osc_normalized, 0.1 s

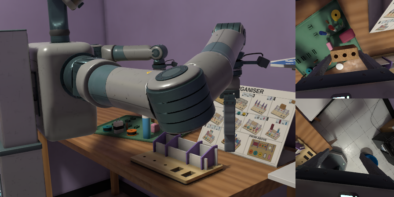R 349 -480 972, 0 0 -100, -63 -78 0, 128. L 596 312 881, 1 0 -100, 15 -99 0, 111. Base. Camera -253 -1192 1269, 45 87 -20, 88 -47 -4

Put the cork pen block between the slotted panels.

[0.000, 0.000, 0.000, 0.000, 0.000, 0.000, -1.00, -0.009, -0.046, 0.109, 0.000, 0.000, 0.000, -0.56, 0.000, 0.000, 0.000]
